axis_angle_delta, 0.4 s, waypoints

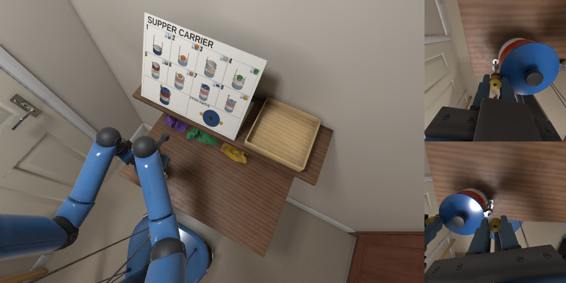R 411 101 217, 1 -1 -100, 23 -97 1, 23. L 388 248 178, 0 0 -100, -26 -97 0, 22. Base. Camera 293 -184 1037, 36 17 -92, 47 -88 2

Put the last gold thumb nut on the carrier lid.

right position: -0.2 1.4 -0.4; rotation: 0.19 0.26 0.95 1.6; gripper: 1.7
left position: 0.0 0.0 0.0; rotation: 0.17 -0.44 -0.88 0.1; gripper: 1.6
base: 0.0 0.0 0.0
